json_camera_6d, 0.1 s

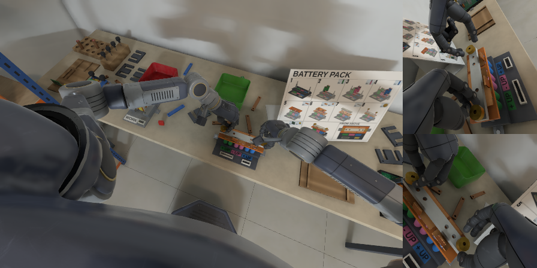R 239 24 659, 0 47 88, 2 -88 47, 33, tips 15 23 124, 24 70 126, 6 71 125, -10 40 66, -21 39 59. L 98 -27 701, 2 47 88, -99 -9 7, 0, tips 5 -52 118, 25 -54 125, 6 -57 126, -10 -43 56, -22 -42 50. Base. Head 22 62. Camera 1559, 0 -47 -88
{"right": {"position": [0.239, 0.024, 0.659], "rotation": [-1.000, -0.022, 0.008, 0.024, -0.880, 0.474], "gripper": 0.033, "thumb": [0.015, 0.023, 0.124], "index": [0.024, 0.070, 0.126], "middle": [0.006, 0.071, 0.125], "ring": [-0.010, 0.040, 0.066], "little": [-0.021, 0.039, 0.059]}, "left": {"position": [0.098, -0.027, 0.701], "rotation": [-0.113, 0.880, -0.461, -0.993, -0.091, 0.069], "gripper": 0.000, "thumb": [0.005, -0.052, 0.118], "index": [0.025, -0.054, 0.125], "middle": [0.006, -0.057, 0.126], "ring": [-0.010, -0.043, 0.056], "little": [-0.022, -0.042, 0.050]}, "base": [0.000, 0.000, 0.000], "head": [0.380, 1.082]}

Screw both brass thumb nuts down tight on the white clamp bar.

{"right": {"position": [0.239, 0.024, 0.658], "rotation": [-1.000, -0.021, 0.010, 0.024, -0.880, 0.474], "gripper": 0.033, "thumb": [0.015, 0.022, 0.124], "index": [0.024, 0.070, 0.126], "middle": [0.006, 0.072, 0.126], "ring": [-0.010, 0.040, 0.066], "little": [-0.021, 0.039, 0.059]}, "left": {"position": [0.094, -0.028, 0.702], "rotation": [-0.112, 0.879, -0.463, -0.994, -0.093, 0.063], "gripper": 0.000, "thumb": [0.017, -0.065, 0.112], "index": [0.021, -0.040, 0.119], "middle": [0.005, -0.041, 0.117], "ring": [-0.010, -0.043, 0.056], "little": [-0.022, -0.042, 0.050]}, "base": [0.000, 0.000, -0.001], "head": [0.381, 1.082]}
